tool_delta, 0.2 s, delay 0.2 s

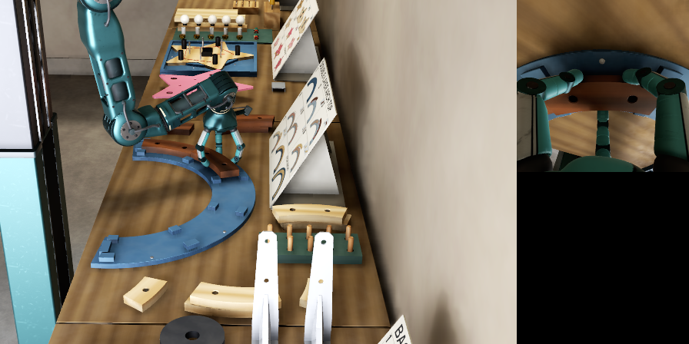R -89 900 1863, 0 100 -1, 11 -1 -99, 64, tips 0 -39 152, 33 19 152, -37 22 152. Base. Camera 1788, 1 45 89, 100 -2 0

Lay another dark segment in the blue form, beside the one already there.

R500499509500500500485t500504499i493501499m512492497 B500500500
